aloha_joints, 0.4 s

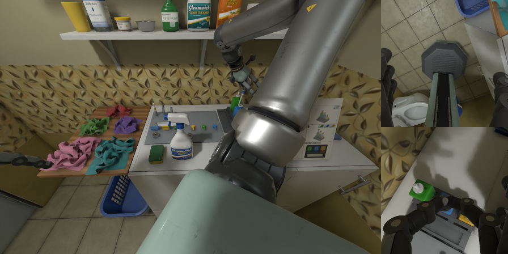R joints 14 139 -45 101 -74 5 -71, 161 -796 1104, -32 -56 -76, -88 48 2, 2, tips 0 -10 144, 23 78 145, 0 10 146, -23 78 145. L joints 143 10 -117 96 -69 50 -98, 485 29 1132, 0 0 -100, 0 -100 0, 126, tips 0 76 145, 23 -74 147, 0 -74 147, -23 -74 147. Torso joints 674. Base. Head -61 42. Camera 94 -75 1407, 36 -64 -68, -87 -49 0
[2.491, 0.177, -2.046, 1.671, -1.206, 0.870, -1.707, 1.00, 0.000, 0.076, 0.145, 0.023, -0.074, 0.147, 0.000, -0.074, 0.147, -0.023, -0.074, 0.147, 0.249, 2.429, -0.789, 1.771, -1.287, 0.080, -1.238, 0.01, 0.000, -0.010, 0.144, 0.023, 0.078, 0.145, 0.000, 0.010, 0.146, -0.023, 0.078, 0.145, 0.674, 0.000, 0.000, 0.000, -1.056, 0.741]

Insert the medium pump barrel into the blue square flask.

[2.491, 0.178, -2.046, 1.672, -1.206, 0.869, -1.707, 1.00, 0.000, 0.076, 0.145, 0.023, -0.074, 0.147, 0.000, -0.074, 0.147, -0.023, -0.074, 0.147, 0.259, 2.423, -0.815, 1.756, -1.269, 0.066, -1.252, 0.00, 0.000, 0.005, 0.137, 0.023, 0.079, 0.145, 0.000, -0.013, 0.134, -0.023, 0.078, 0.145, 0.674, 0.000, 0.000, 0.000, -1.056, 0.741]
